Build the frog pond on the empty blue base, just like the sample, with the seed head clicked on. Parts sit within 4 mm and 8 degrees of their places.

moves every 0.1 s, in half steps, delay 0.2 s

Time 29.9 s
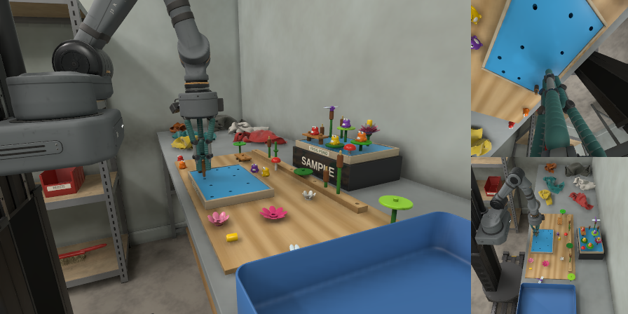C515 R476551427500600499515499401013e451424425

R500508500
R500510500
R500510500
R500510500
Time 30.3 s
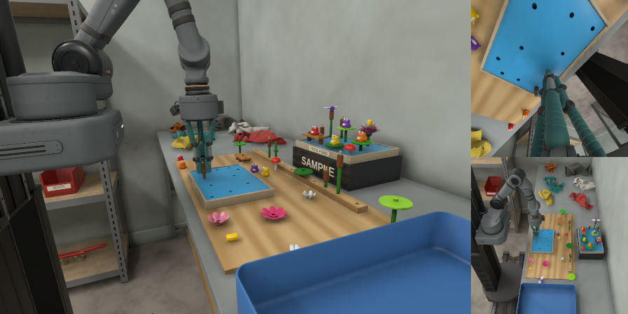C515 R477553427501600499515499401013e453425425

R500508500
R500508500
R500508500
hold
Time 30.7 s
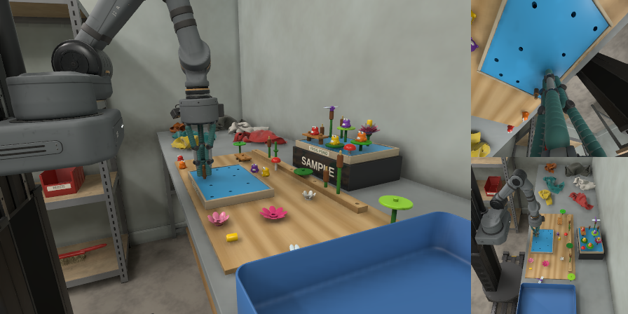C515 R477555427501600499515499401013e455427425

R500502500
hold
hold
R500500500500500500510
R500500500500500500508
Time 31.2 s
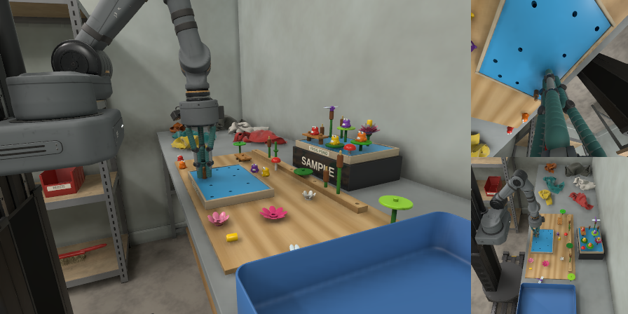C515 R477556427501600499515499401013e455427426

hold
hold
hold
hold
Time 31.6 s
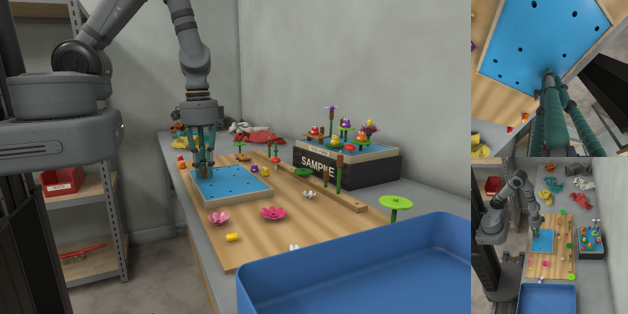C515 R477556427501600499515499401021e455427426

R500484500
R500468502
R502456508502498500500
R509452520502492502540
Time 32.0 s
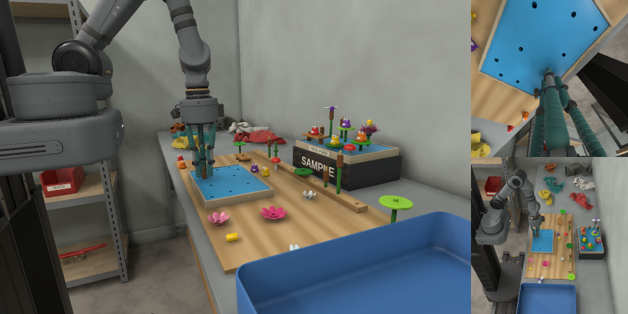C515 R477554427501600499515499401021e454426425

R524464549502482502540
R535480575500474502540
R540490590500470500540
R544492594500468500537
